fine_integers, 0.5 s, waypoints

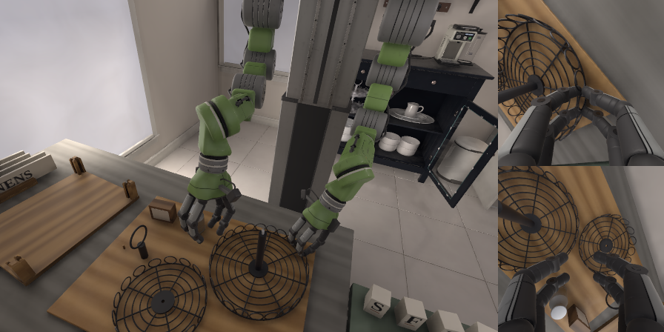R 616 -118 153, 30 2 -95, 85 -46 26, 37, tips 18 -26 146, 18 27 146, -18 27 147, -18 -27 146. L 479 90 33, 30 -29 -91, -66 62 -42, 0, tips 18 7 146, 18 -6 146, -18 -6 146, -18 8 146. Base. Camera 946 89 614, -77 -26 -59, -36 93 6
61582,-11753,15302,25376,15395,4088,3704,1794,-2649,14643,1842,2655,14631,-1842,2697,14653,-1842,-2658,14648,47858,9048,3325,-11608,26723,-5846,0,1814,743,14552,1842,-648,14564,-1842,-635,14569,-1842,797,14618,0,0,0

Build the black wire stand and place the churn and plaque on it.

63928,-17359,7297,19464,20153,4534,3729,1792,-2731,14637,1842,2664,14626,-1842,2635,14673,-1842,-2671,14603,47863,9017,3408,-11578,26676,-5919,0,1768,-445,13992,1842,1953,12867,-1842,1941,12973,-1842,-1088,13742,8,-2,-1
